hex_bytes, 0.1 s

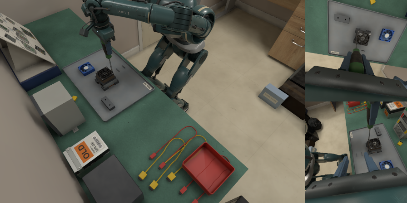R -241 547 844, 45 71 -54, -77 -1 -64, 47. L -208 555 675, -1 100 0, -62 -1 78, 29. Base. Camera 778, -1 82 58, 100 1 0

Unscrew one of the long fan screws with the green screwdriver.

8008008008008008009177FF80180080A81651FFF5800800800
